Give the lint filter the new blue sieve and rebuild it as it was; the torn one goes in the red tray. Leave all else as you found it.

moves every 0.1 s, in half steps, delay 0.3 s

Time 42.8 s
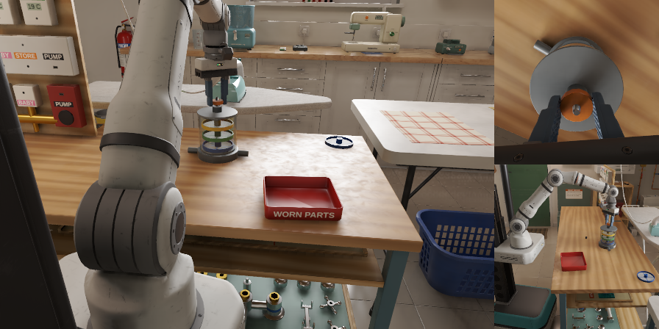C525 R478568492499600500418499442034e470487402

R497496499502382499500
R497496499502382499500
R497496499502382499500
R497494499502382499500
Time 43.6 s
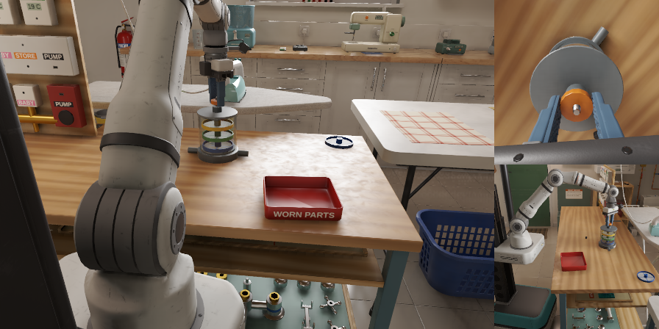C525 R478568492500600499564500423034e470488402

hold
hold
hold
R499494498500500500510
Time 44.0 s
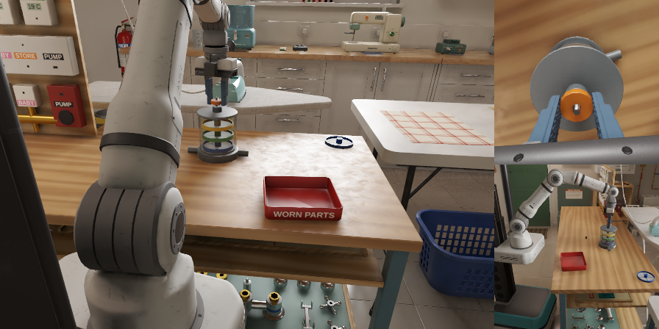C525 R478568492500600500594500465034e470487402

R499494498500500500508
hold
hold
R500502500500524500500
R500502500500566500500
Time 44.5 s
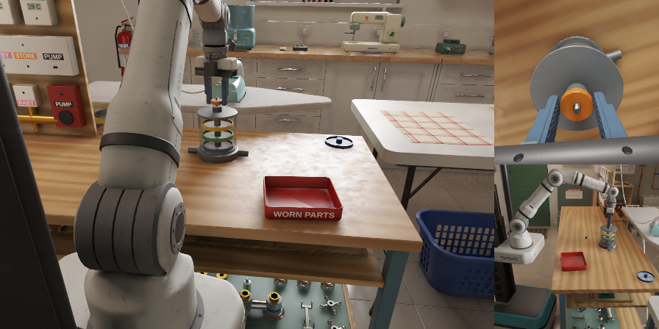C525 R478567492500600500594500466044e470487402

R500500500500598500500
R500502500500610500500
R499500498500612500500
R499500498501614502500
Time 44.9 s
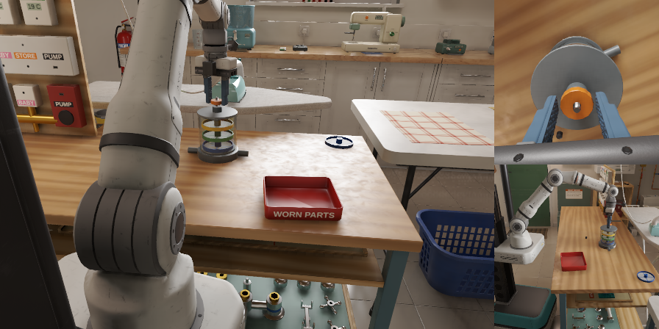C525 R478567492500600500585500448042e470487402

R500500500501614502500
R500500500500612500500
R500500500500612500500
R500500500500612500500
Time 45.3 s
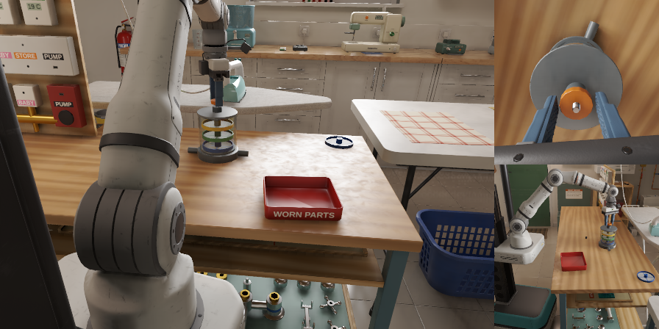C525 R478568492500600500524500403042e470487402

R502500499500612500500
R500500500500612500500
R500500500501612502500
R500500500501612502500
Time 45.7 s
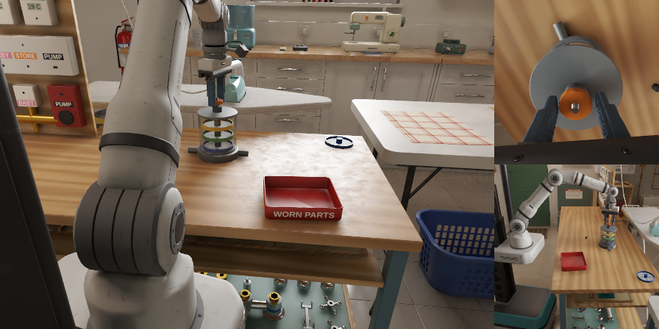C525 R478568492500600500448500414042e470487401

R500500500500612500500
R500500500500612500500
R500500500500590500500
R502500499501548502500
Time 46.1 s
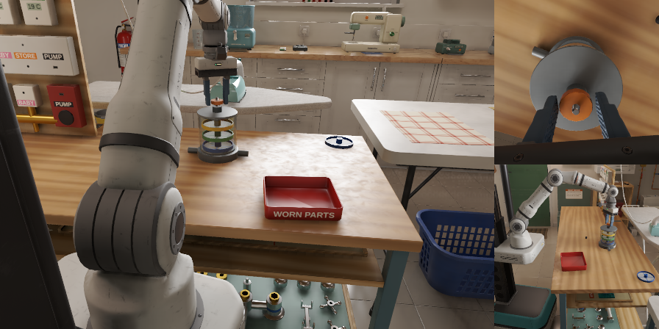C525 R478568492500600500403500476042e470487401

hold
hold
R499498498500500500460
R497498499500500500460
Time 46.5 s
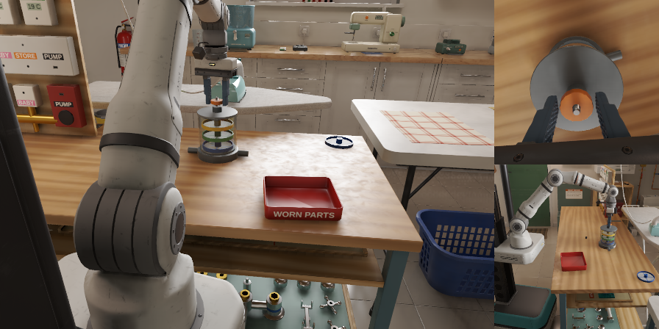C525 R478568492500600500406500535042e470487402

R500500500500500500460
R500500500
R498500501500498500465
hold
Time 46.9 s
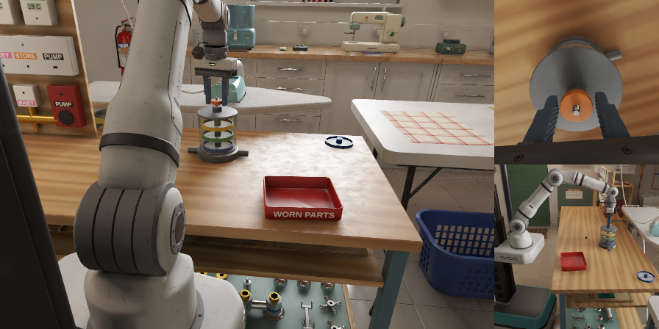C525 R478568492500600500406500535037e470487401

R498500501500476500500
R498500501500436500500
R498500501500402500500
R498500501499388498500
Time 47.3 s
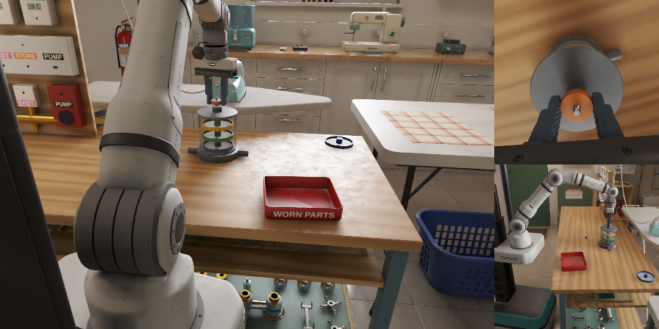C525 R478568492500600500405500530034e470487401

R498498501499386498500
R498498501499386498500
R498498501500386500500
R498498501500386500500
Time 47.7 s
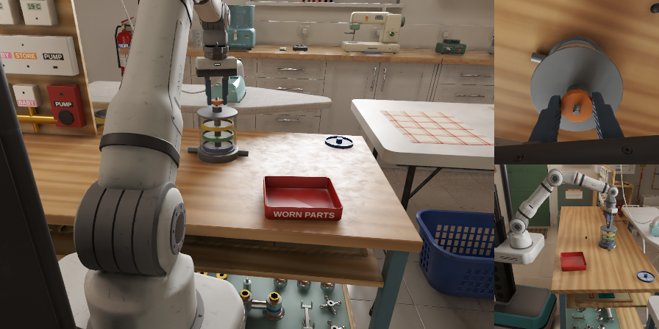C525 R479568492500600500405500469034e470487401

R497498499502386499500
R497496499502386499500
R497496499501386497500
R497496499502386499500
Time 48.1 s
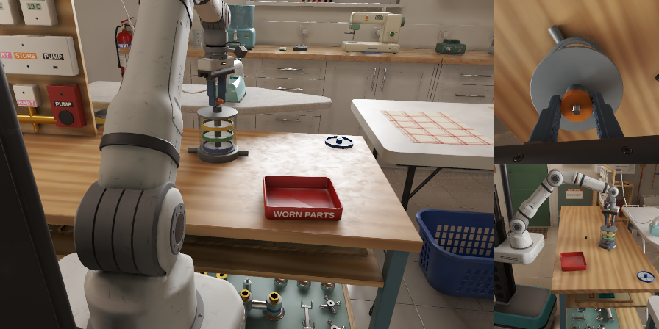C525 R479568492500600500454499411034e470487402

R497496499502386499500
R497496499500386500500
R497498499499386498500
R497498499499386498500
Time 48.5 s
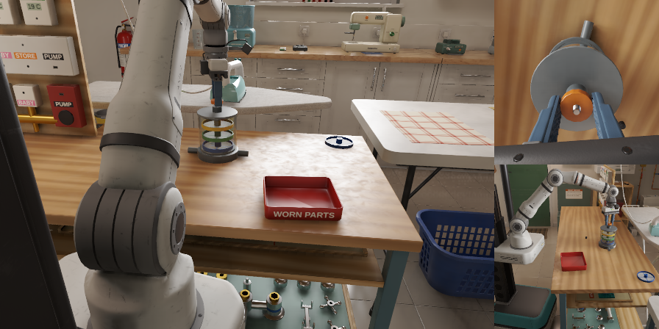C525 R479568492500600500531500405034e470487402

R498498496500410500500
R498498496498452501500
hold
hold
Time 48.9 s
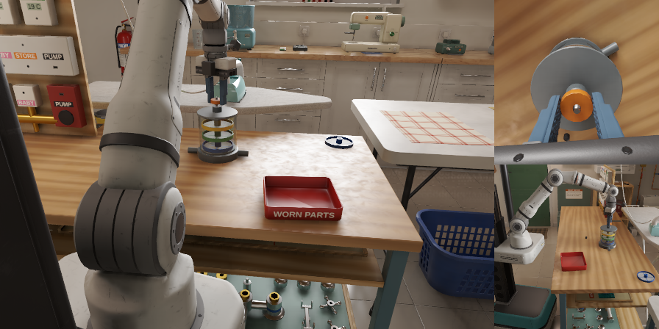C525 R478567492501600500589500454034e470487402

hold
R499470498
R496444497
R486436503
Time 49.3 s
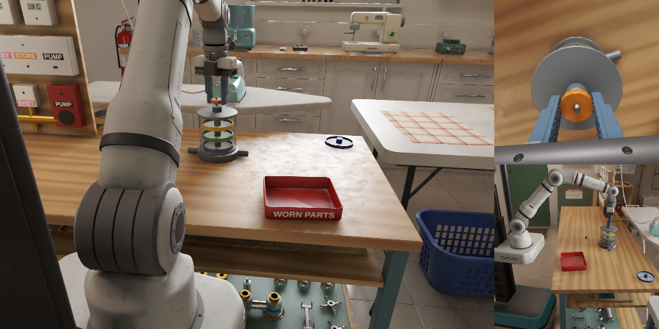C525 R478567492500600500594500465034e470487402

R472454511500502500500
R446492526500504500500
R426526535500506500500
R413556542500506500500
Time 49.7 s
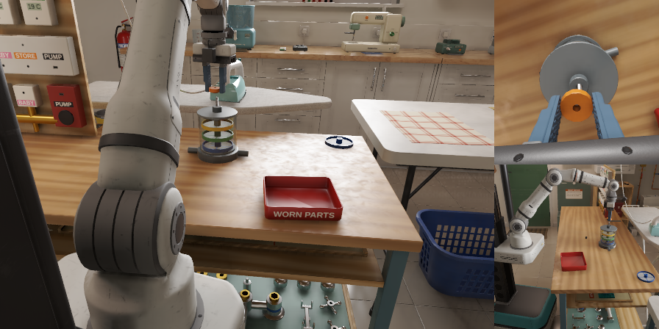C525 R476557493500600500594500465034e469487401

R416568542501506502500
R423576539501506502500
R427582534501508502500
R433590531502508499500
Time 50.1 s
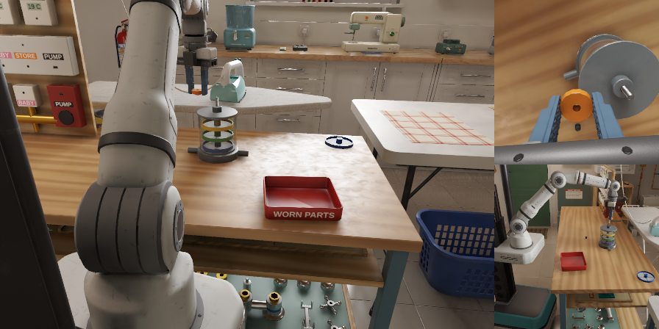C525 R462564499500600499592499462034e464491406

R443596528502508499500
R455602522500506500500
R468606517501506502500
R480602509
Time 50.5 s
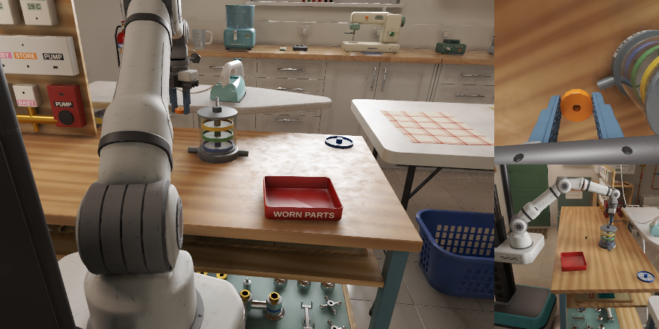C525 R448581506500600500590500457034e457501415

R489588506500504500500
R496558502
R500534500
R502512499
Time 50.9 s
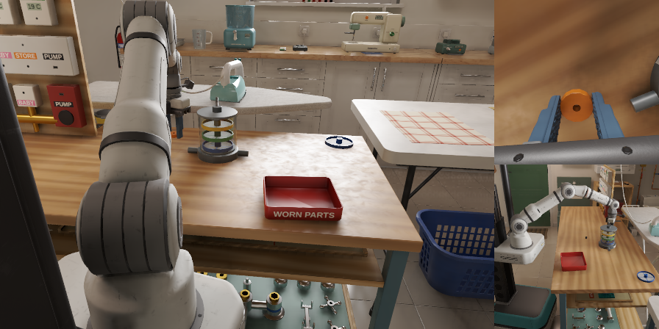C525 R441602509500600500589500454034e453511421

R502504499502500499518
R500504500500500500500
hold
hold
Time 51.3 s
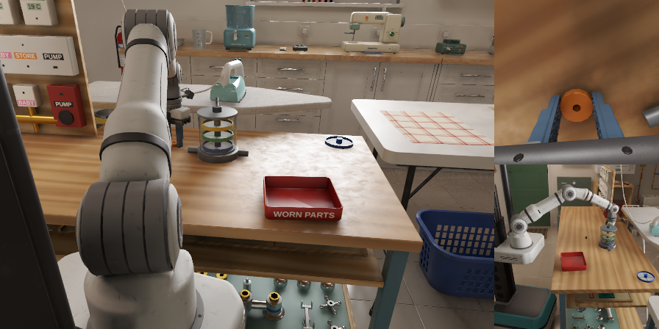C525 R441608509500600500588500453034e452515424

R504502498
hold
hold
hold
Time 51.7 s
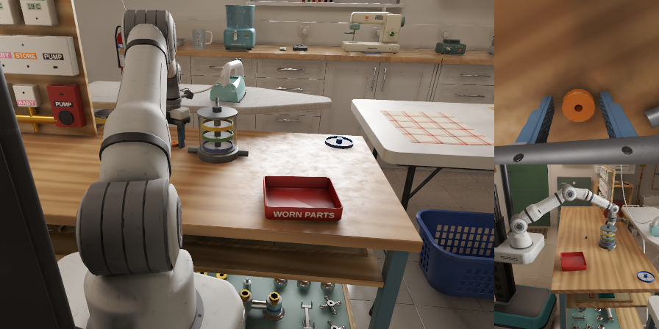C525 R441609509500600500588500453051e452515424

R504474498500500500495
R504442498
R504406498
R504394495
R512388493
R521390489
